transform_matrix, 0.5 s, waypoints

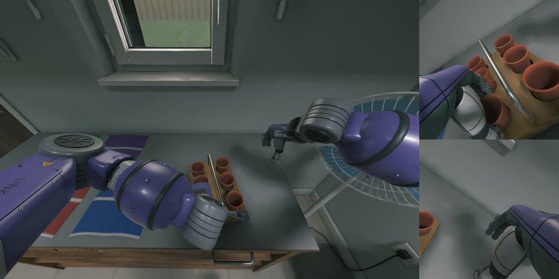R 489 -209 1003, 0 0 -100, 100 -1 0, 61, tips 15 9 124, 23 85 125, 7 85 125, -10 40 66. L 353 15 880, 0 0 -100, -98 -20 0, 63, tips 15 -8 124, 24 -84 126, 6 -89 125, -10 -40 65. Base. Head 0 42. Camera 156 0 1356, 74 0 -67, 0 -100 0
right matrix: 0.006 1.000 -0.003 0.489 1.000 -0.006 0.003 -0.209 0.003 -0.003 -1.000 1.003; gripper: 0.061; thumb: 0.015 0.009 0.124; index: 0.023 0.085 0.125; middle: 0.007 0.085 0.125; ring: -0.010 0.040 0.066
left matrix: 0.204 -0.979 0.000 0.353 -0.979 -0.204 -0.001 0.015 0.001 0.000 -1.000 0.880; gripper: 0.063; thumb: 0.015 -0.008 0.124; index: 0.024 -0.084 0.126; middle: 0.006 -0.089 0.125; ring: -0.010 -0.040 0.065
base: 0.000 0.000 0.000
head: 0.001 0.734

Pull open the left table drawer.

right index: 0.024 0.085 0.125; ring: -0.010 0.040 0.065
left matrix: 0.203 -0.979 -0.004 0.352 -0.979 -0.203 0.000 0.015 0.000 0.003 -1.000 0.917; gripper: 0.062; thumb: 0.015 -0.009 0.124; index: 0.024 -0.085 0.126; middle: 0.006 -0.085 0.125; ring: -0.010 -0.040 0.066
head: -0.003 0.735
